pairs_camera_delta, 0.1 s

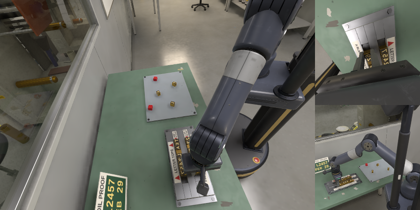R 141 235 524, 10 65 75, -99 15 0, 20. Base. Camera 594, -10 -65 -75

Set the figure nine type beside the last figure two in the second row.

position x=+0 y=+3 z=+5 grip=-20 | base forward=+0 left=+0 turn_left=+0.0
